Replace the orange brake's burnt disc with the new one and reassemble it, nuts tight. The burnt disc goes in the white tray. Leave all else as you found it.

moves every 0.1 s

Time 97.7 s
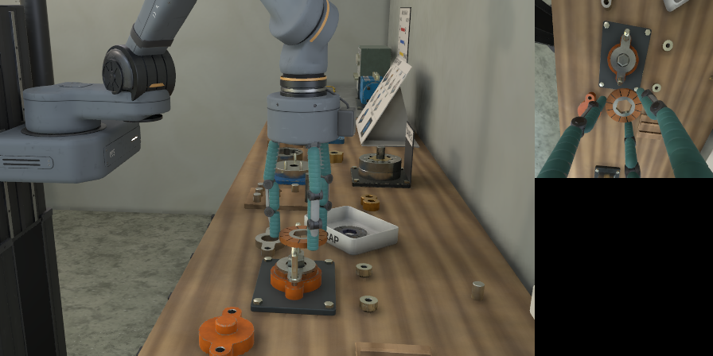C517 R512581453501600500569499572068e475475484

R497502555501488501500
R498510546501490501500
R498516532501493501500
R498521516501497500500
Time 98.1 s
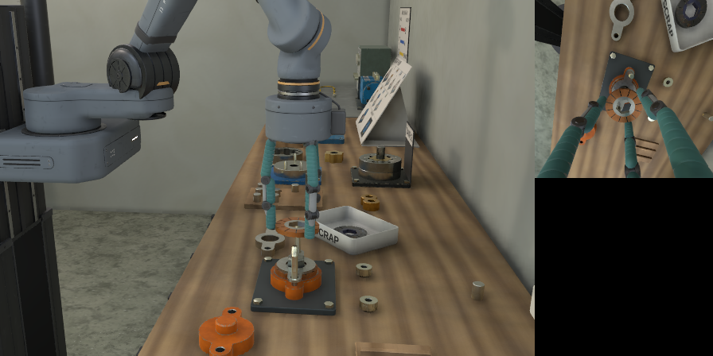C517 R511586471500600500559500581068e476472496

R499524505
R500524500
R501521500
R500512500
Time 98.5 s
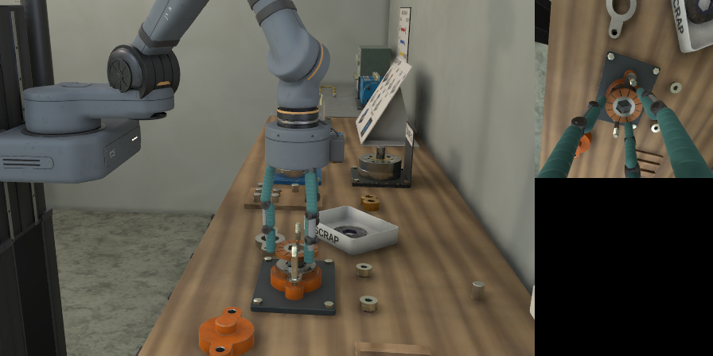C517 R511596471500600501559499580068e481476493

hold
hold
hold
R500501501
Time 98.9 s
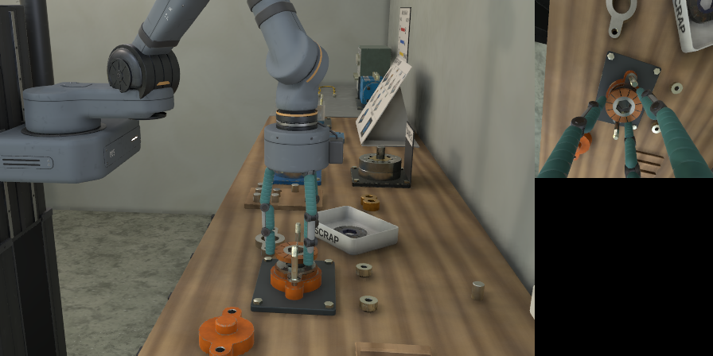C517 R511596471500600501559499580068e481477493

R500503502
R500505501
R500507500
R500508500
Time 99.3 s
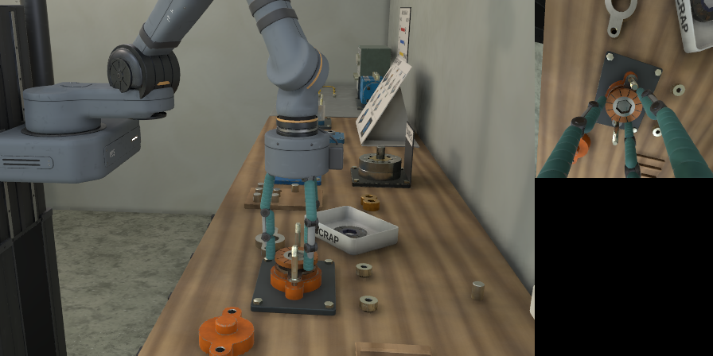C517 R511599472500600501559499580068e482478493

R500507500
R500504500
hold
R500500500500500500500
hold
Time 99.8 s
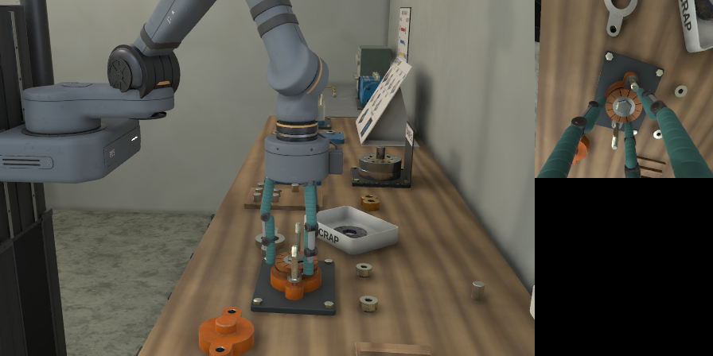C517 R511601472500600500559500580068e483479492

R500501500500500500511
hold
hold
hold
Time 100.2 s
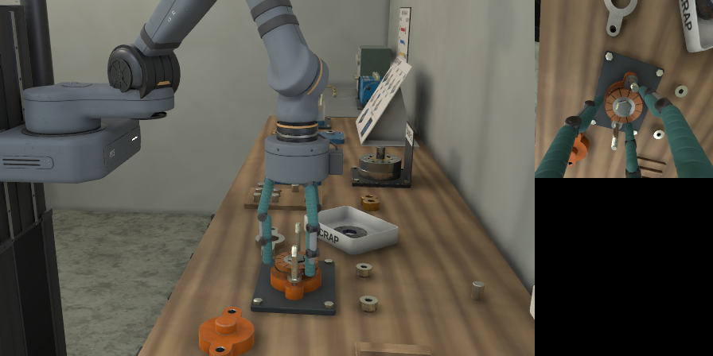C517 R511601472500600500559500580079e483479492

hold
hold
R500488500
R500476500
R499469500
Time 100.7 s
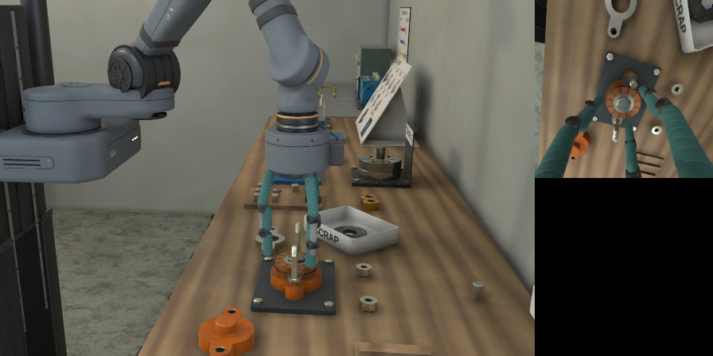C517 R511596472500600500559500580079e481476494

R499468501
R499474506
R498482514
R494488528
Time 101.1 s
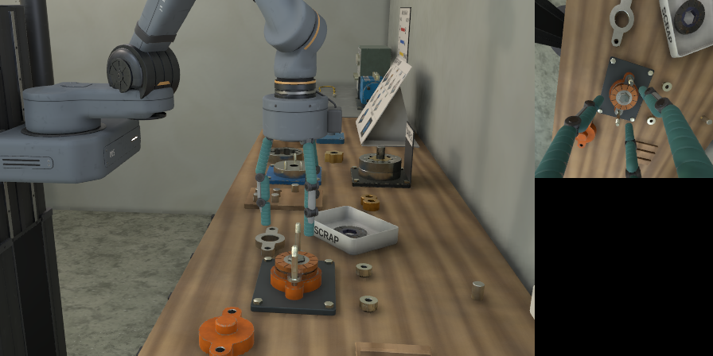C517 R511584474501600500559499581079e474470500

R491493541
R489498548
R488503551
R488508551
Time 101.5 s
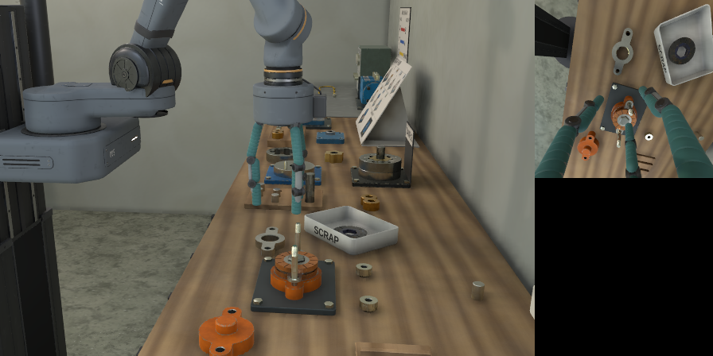C517 R506583495501600500559500580079e470466514

R489513549
R490521545
R492527538
R495527523
